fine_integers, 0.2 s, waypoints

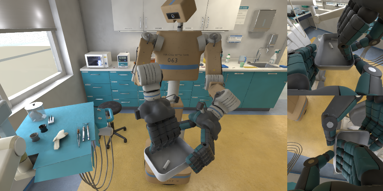R 735 -184 88, 21 17 -96, 84 47 27, 2, tips 0 -16 180, 43 12 184, 14 12 184, -14 12 184, -43 12 184. L 757 -106 79, 44 -72 -53, -86 -51 -2, 114, tips 0 69 181, 43 -71 184, 14 -71 184, -14 -71 184, -43 -71 184. Camera 1129 -235 490, -89 -3 -45, -3 100 0
73472,-18437,8813,15150,26105,3943,243,0,-1589,18034,4273,1234,18366,1424,1234,18366,-1424,1234,18366,-4273,1234,18366,75687,-10626,7903,20881,-12022,11681,11420,0,6856,18132,4273,-7143,18408,1424,-7147,18407,-1425,-7150,18407,-4273,-7137,18408

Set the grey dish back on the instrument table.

73484,-18437,8823,15147,26104,3944,0,0,-126,17385,4273,568,18113,1424,568,18113,-1424,568,18113,-4273,567,18113,75678,-10638,7923,20869,-12021,11688,9922,0,4668,18229,4273,-6317,18506,1424,-6427,18506,-1424,-6429,18505,-4273,-6311,18506
